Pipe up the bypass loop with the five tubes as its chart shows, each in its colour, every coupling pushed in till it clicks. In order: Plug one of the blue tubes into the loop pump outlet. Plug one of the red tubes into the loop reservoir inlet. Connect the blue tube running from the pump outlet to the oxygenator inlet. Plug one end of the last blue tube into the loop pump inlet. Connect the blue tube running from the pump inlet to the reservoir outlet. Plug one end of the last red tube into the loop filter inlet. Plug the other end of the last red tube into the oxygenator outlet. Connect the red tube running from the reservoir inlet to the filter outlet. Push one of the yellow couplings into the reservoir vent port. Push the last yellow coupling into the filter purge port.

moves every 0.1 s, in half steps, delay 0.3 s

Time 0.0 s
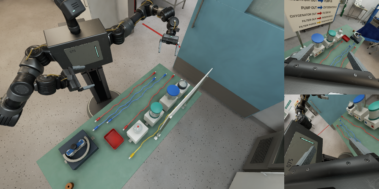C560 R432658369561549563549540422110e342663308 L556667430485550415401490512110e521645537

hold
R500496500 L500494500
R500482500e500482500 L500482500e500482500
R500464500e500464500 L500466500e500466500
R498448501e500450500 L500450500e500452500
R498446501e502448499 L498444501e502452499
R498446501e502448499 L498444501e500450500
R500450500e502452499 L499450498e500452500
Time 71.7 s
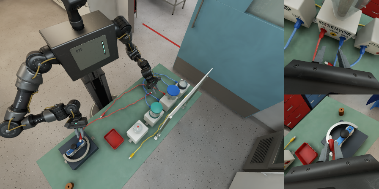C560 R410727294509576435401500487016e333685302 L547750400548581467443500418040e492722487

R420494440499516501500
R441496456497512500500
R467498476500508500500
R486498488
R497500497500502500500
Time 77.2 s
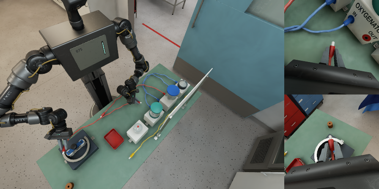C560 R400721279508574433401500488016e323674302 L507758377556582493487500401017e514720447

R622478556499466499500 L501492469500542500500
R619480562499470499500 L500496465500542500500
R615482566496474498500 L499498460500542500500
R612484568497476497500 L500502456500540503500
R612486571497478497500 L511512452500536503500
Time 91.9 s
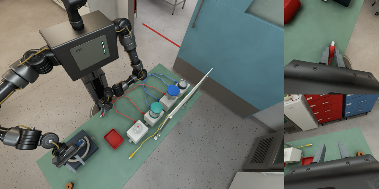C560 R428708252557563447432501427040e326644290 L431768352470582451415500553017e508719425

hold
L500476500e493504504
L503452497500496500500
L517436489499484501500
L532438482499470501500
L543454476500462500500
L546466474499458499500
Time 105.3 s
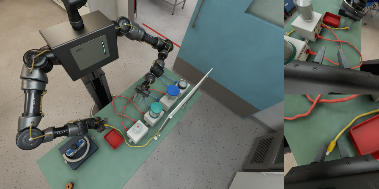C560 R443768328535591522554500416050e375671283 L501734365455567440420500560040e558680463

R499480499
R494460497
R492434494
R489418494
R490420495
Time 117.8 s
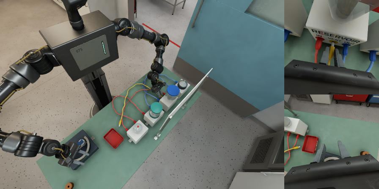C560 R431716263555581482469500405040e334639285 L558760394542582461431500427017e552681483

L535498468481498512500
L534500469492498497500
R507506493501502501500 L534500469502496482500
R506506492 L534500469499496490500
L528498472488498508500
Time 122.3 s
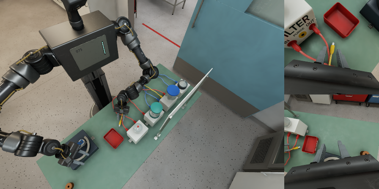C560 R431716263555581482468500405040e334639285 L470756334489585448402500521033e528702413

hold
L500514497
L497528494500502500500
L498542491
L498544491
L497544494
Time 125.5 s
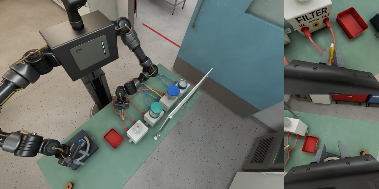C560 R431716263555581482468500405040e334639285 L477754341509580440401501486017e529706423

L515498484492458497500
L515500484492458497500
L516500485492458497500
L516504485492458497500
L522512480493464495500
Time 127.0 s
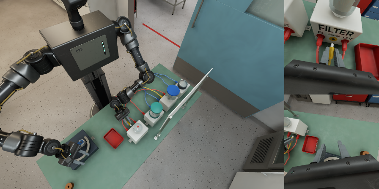C560 R431716263555581482468500405040e334639285 L489759329549571449428500430017e520702404

L507498496500498500500
L512498489500496500500
L516498485
L513498485
L515500486
L516500485
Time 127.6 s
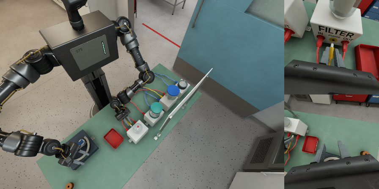C560 R431716263555581482468500405040e334639285 L490759328550571450429500429017e520702404

L522498480502500509500
L527496476504500513500
L525498477497498503500
L519502482486498485500
L519502482481498479500
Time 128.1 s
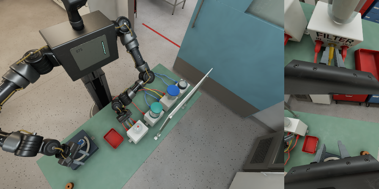C560 R431716263555581482468500405040e334639285 L493759324547573451429499429017e520703407

L522502483481500488500
L528500477486500505500
L535498470492500515500
L537496469505498509500
R505504493 L535498468511498498500
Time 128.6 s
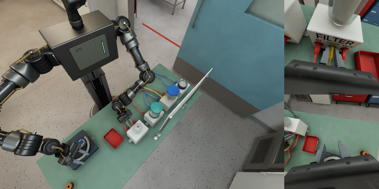C560 R430715263555581481468500405040e334639285 L494759324551567446429497430017e523697401

R507506490 L531498472501498499500
L528498477486498508500
L519498485486498502500
L512498492499498490500
R504504496 L506498497507498480500
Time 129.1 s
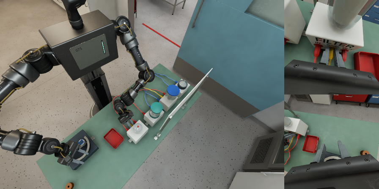C560 R430715264555581481468500405040e334639285 L495759323545574449429495430017e523701407

L500498500506498483500
L499498501502498487500
L499498501500500494500
hold
hold
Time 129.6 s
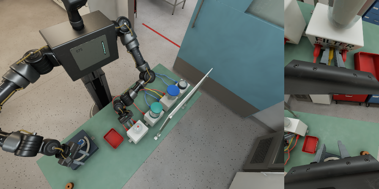C560 R431716263555581482468500405040e334639285 L495759323548572450429498429017e521701404

hold
L500498500500500500516
L501498499
hold
L501496501
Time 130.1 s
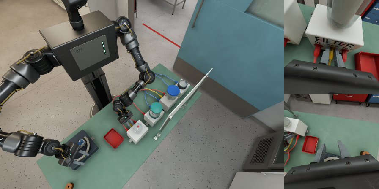C560 R431716263555581482468500405040e334639285 L495759323550571450429500429017e521700403

L495480507
L490456512
L483426523499506499500
L483406532497512497528
L487398539495524494500
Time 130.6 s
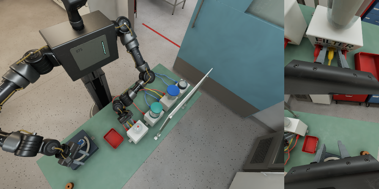C560 R431716263555581482468500405040e334639285 L495758323550571450429500429033e521700403

L494404541492532494500e553486541
L500424535492532494500e554480538
L500444527493524495500e541484530
L499468514497514497500e521492516
Le510496507
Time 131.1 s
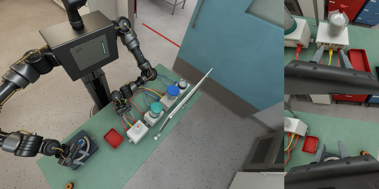C560 R431716263555581482468500405040e334639285 L492736331543567440419499441061e530700413

hold
hold
hold
hold
hold
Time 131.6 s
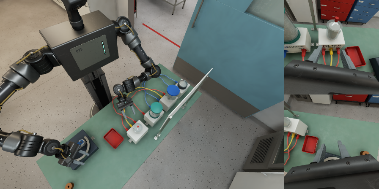C560 R431716263555581482468500405040e334639285 L492730334539565435414500449061e532699415

hold
L500500500
hold
hold
hold
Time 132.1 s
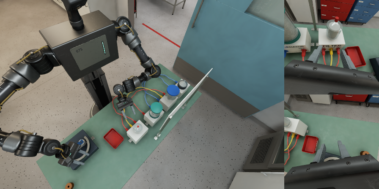C560 R431716263555581482468500405040e334639285 L492730334539565435414500449061e532699415

hold
hold
hold
hold
hold
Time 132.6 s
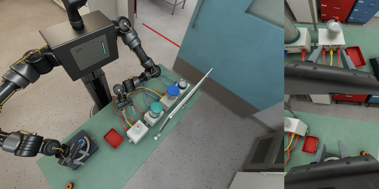C560 R431716263555581482468500405040e334639285 L492730334539565435414500449061e532699415

done
